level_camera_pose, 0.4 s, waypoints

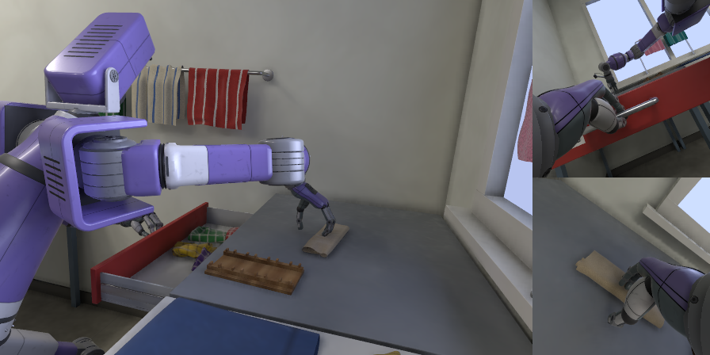R 161 349 956, 2 100 3, 94 -1 -34, 60, tips 15 9 125, 21 84 125, 4 85 126, -12 84 122. L -345 460 1065, 64 62 -46, -62 77 18, 0, tips 14 -45 122, 21 -55 125, 4 -51 123, -12 -48 120. Base. Camera 1157, 1 21 98, 100 -6 0
R540587489502600503594499466060t500500500i500500500m500500500r500500500 L414615516564562454438577518000t500500500i500500500m500500500r500500500 B500500500

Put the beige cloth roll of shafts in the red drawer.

R540586489501600504594500466057m500494500 L413615516564562454438577518000t502485493i499508497m501502500
